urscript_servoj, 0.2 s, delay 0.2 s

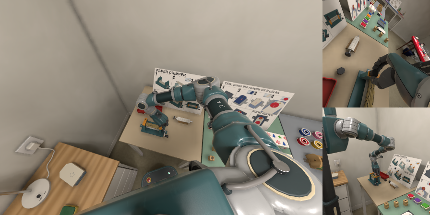R joints 66 25 -104 86 82 -101 -159, 414 -114 108, 0 0 -100, -70 -72 0, 19, tips 15 29 124, 23 64 125, 6 63 125, -10 43 56, -22 42 51. Torso joints 871. Base. Head -17 57. Camera 122 -22 779, 51 -16 -84, -29 -96 0
servoj([1.1603, 0.4319, -1.8105, 1.4996, 1.4306, -1.7554, -2.7740])
rq_move(204)
set_thumb([0.015, 0.029, 0.124])
set_index([0.023, 0.064, 0.125])
set_middle([0.006, 0.063, 0.125])
set_ring([-0.010, 0.043, 0.056])
set_little([-0.022, 0.042, 0.051])
set_torso([0.871])
set_base([0.000, 0.000, 0.0000])
set_head([-0.2935, 0.9995])

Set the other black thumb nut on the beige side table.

servoj([1.1817, 0.4460, -1.8016, 1.5359, 1.4508, -1.7777, -2.7527])
rq_move(243)
set_thumb([0.015, 0.045, 0.119])
set_index([0.022, 0.058, 0.123])
set_middle([0.006, 0.056, 0.123])
set_ring([-0.010, 0.044, 0.056])
